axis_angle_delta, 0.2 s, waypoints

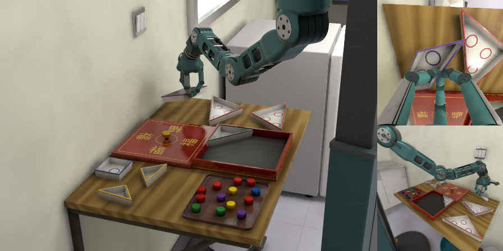R 635 -245 80, 0 0 -100, -98 18 0, 0, tips 0 -11 152, 6 3 151, -5 3 152. Base. Camera -495 1176 820, 57 -70 -43, -79 -61 -4

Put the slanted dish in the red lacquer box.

position: -4.4 3.1 0.5; rotation: 0.09 0.05 1.00 4.3; gripper: 3.6; thumb: 0.0 2.9 -1.9; index: -3.1 -1.8 -2.9; middle: 3.3 -1.9 -3.2
base: 0.0 0.0 0.0
